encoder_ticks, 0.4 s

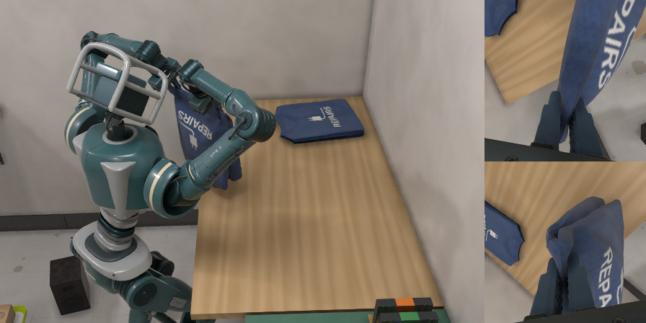R joints 147 36 -95 120 -63 89 172, 337 -98 1187, 46 0 -89, -89 -2 -46, 8. L joints 136 36 -83 120 -68 98 -3, 339 103 1189, 47 0 -88, -88 -1 -47, 10. Torso joints 347. Base. Camera -636 -1184 2079, 56 57 -60, 69 -72 -3
3725,2455,963,3413,1332,3056,4003,8,3597,2463,1104,3415,1273,3161,2009,10,347,0,0,2048

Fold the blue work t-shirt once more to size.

3726,2456,963,3414,1333,3056,4005,6,3598,2463,1104,3416,1273,3161,2009,8,347,-6,8,2020
